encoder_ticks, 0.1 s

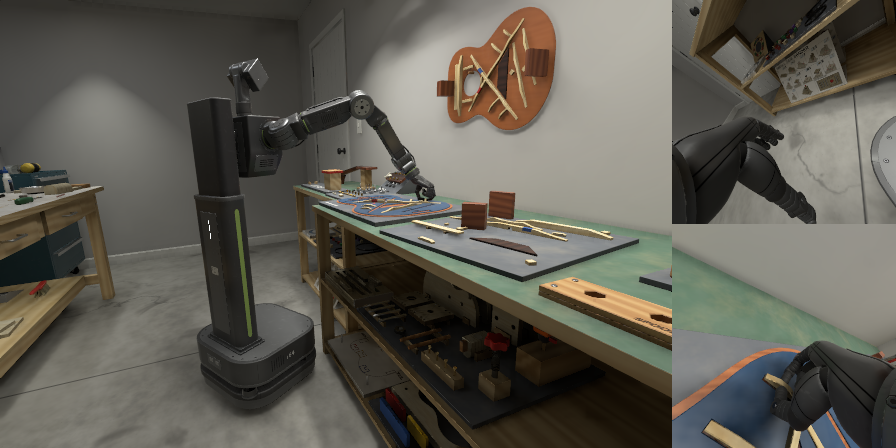R joints -54 132 -7 81 80 -31 111, 478 -606 803, 0 0 -100, 32 -95 0, 0, tips 15 30 90, 16 46 91, 5 37 55, -8 34 49, -18 34 45. L joints 8 43 -112 78 135 68 -31, 128 288 436, 6 5 -100, -98 -21 -7, 81, tips 13 10 103, 18 -89 104, 3 -90 105, -11 -90 102, -24 -88 86. Torso joints 642. Base. Camera -842 -1207 1035, 75 62 -22, 63 -77 -5
1428,3552,1967,2975,2957,1690,3313,0,15,30,90,16,46,91,5,37,55,-8,34,49,-18,34,45,2134,2537,774,2931,3581,2827,1696,81,13,10,103,18,-89,104,3,-90,105,-11,-90,102,-24,-88,86,642,0,0,2048

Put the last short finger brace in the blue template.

1421,3552,1970,2973,2953,1692,3318,1,15,34,89,17,43,89,5,38,55,-8,35,49,-18,34,45,2134,2537,774,2931,3581,2827,1696,81,13,10,103,18,-89,104,3,-90,105,-11,-90,102,-24,-88,86,642,0,0,2048
